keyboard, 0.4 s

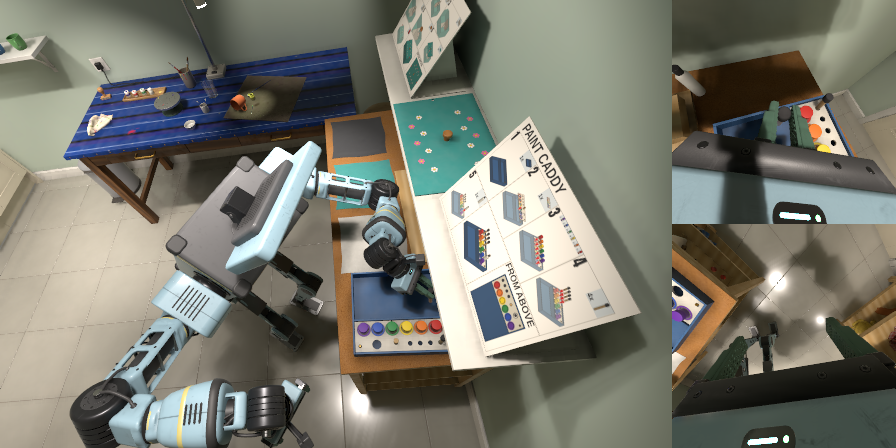R -213 893 35, 0 100 0, -49 0 -87, 110. L 170 970 353, 70 63 -34, -45 3 -89, 17. Base. Camera 1127, -10 84 53, 99 12 0

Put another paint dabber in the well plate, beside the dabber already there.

L> a4 r2 s72 q8 j2 x5
